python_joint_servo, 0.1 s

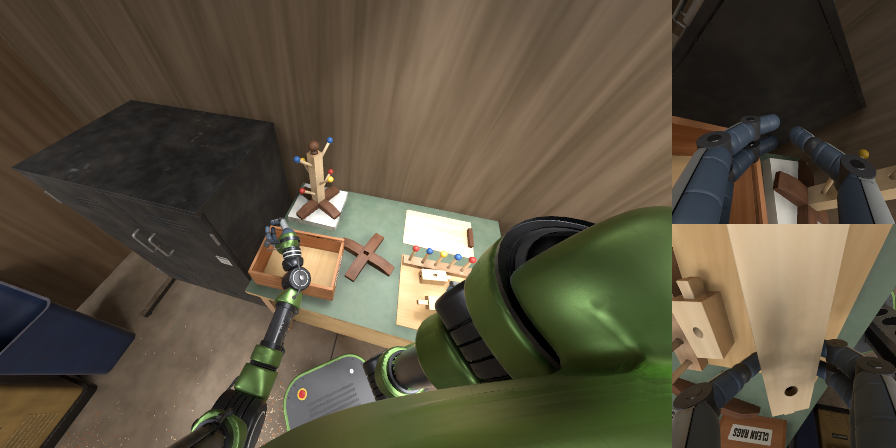R joints 90 -16 122 48 -95 125, 189 -477 105, 19 19 -96, -92 37 -11, 39, tips 0 -27 145, 12 29 147, -12 29 147. L joints -36 3 88 -123 -31 -105, 637 16 219, 92 31 -23, 37 -59 72, 10, tips 0 14 145, 12 -13 147, -12 -13 147. Torso joints 665. Camera 101 -28 882, 56 -21 -80, -36 -93 0
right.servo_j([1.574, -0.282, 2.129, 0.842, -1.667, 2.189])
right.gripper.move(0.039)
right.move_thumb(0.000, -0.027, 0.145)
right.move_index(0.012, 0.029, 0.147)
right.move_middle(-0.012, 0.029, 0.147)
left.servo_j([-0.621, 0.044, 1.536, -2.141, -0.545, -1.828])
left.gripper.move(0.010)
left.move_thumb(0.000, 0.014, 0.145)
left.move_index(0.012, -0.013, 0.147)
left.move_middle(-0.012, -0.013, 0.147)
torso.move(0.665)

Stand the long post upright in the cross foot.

right.servo_j([1.545, -0.313, 2.142, 0.957, -1.674, 2.026])
right.gripper.move(0.024)
right.move_thumb(0.000, 0.006, 0.130)
right.move_index(0.012, 0.000, 0.137)
right.move_middle(-0.012, 0.000, 0.137)
left.servo_j([-0.621, 0.044, 1.537, -2.142, -0.545, -1.827])
left.move_index(0.012, -0.013, 0.146)
left.move_middle(-0.012, -0.013, 0.146)
